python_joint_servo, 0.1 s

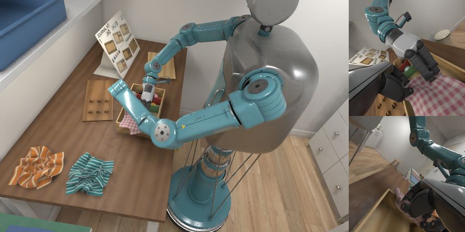R joints 64 34 -93 92 108 -29 -57, 406 -13 110, 1 28 -96, 4 96 28, 0, tips 16 43 122, 20 58 124, 4 57 124. L joints 52 10 -56 67 71 -68 -51, 482 -13 111, 0 0 -100, -1 100 0, 0, tips 16 -42 122, 20 -56 125, 4 -56 124. Torso joints 401. Base. Camera 278 732 853, -1 -72 -70, -98 -13 14
right.servo_j([1.110, 0.600, -1.619, 1.603, 1.893, -0.509, -0.995])
right.gripper.move(0.000)
right.move_thumb(0.016, 0.043, 0.122)
right.move_index(0.020, 0.058, 0.124)
right.move_middle(0.004, 0.057, 0.124)
left.servo_j([0.912, 0.170, -0.976, 1.170, 1.242, -1.184, -0.890])
left.gripper.move(0.000)
left.move_thumb(0.016, -0.042, 0.122)
left.move_index(0.020, -0.056, 0.125)
left.move_middle(0.004, -0.056, 0.124)
torso.move(0.401)
base.move(0.000, 0.000, 0.000)

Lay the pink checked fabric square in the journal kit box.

right.servo_j([1.061, 0.610, -1.575, 1.570, 1.941, -0.538, -1.091])
right.move_thumb(0.018, 0.061, 0.114)
right.move_index(0.020, 0.043, 0.118)
right.move_middle(0.004, 0.051, 0.121)
left.servo_j([0.909, 0.143, -0.982, 1.127, 1.235, -1.163, -0.909])
left.move_thumb(0.018, -0.062, 0.113)
left.move_index(0.020, -0.042, 0.119)
left.move_middle(0.004, -0.050, 0.121)
